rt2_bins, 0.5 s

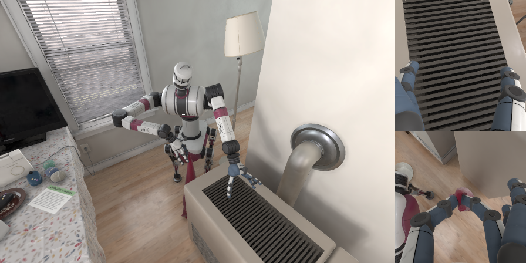R 536 79 757, -5 57 -82, 100 6 -2, 0, tips 0 -11 144, 23 78 145, 0 6 148, -23 78 145. L 821 446 805, 56 32 -77, 50 -87 0, 126, tips 0 76 145, 23 -102 129, 0 -74 146, -23 -100 131. Camera 1455 346 1615, -80 -16 -57, -18 98 -3

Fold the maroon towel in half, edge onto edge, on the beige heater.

0 130 126 149 132 127 126 255 128 128 128 128 128 128 128 128 128 128 128 128 128 125 132 123 136 131 0 128 128 128 128 128 128 128 128 128 128 128 128
